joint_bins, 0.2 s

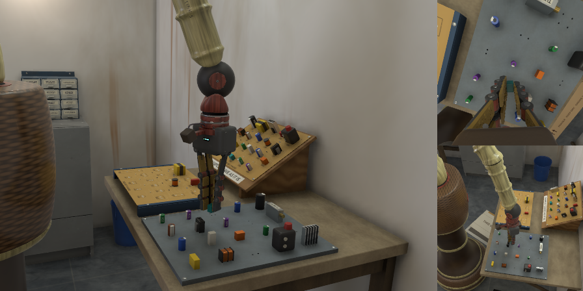R joints 39 31 44 84 -2 20 -45, 442 -338 72, 0 -1 -100, 13 -99 1, 13. Torso joints 413. Camera -152 -984 412, 67 71 -23, 73 -68 4

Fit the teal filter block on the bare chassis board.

110 117 136 143 128 116 110 13 128
